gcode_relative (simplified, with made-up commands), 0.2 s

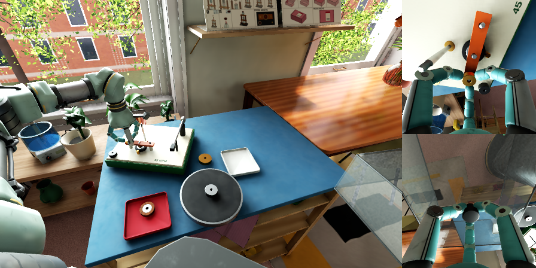R 398 -332 302, 0 0 -100, 0 100 0, 15, tips 0 -13 144, 14 10 144, -13 10 145. L 473 509 80, 0 0 -100, -54 -84 0, 25, tips 0 21 132, 17 -10 133, -19 -10 132. Base. Head 24 38. Camera 104 35 533, 72 32 -62, 41 -91 0

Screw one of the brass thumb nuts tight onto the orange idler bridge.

T1 G91 G1 X0.0 Y0.0 Z0.0 A0.0 B0.0 C0.0 S41.1
T2 G91 G1 X0.3 Y-0.3 Z-0.5 A0.0 B0.0 C23.3 S27.4
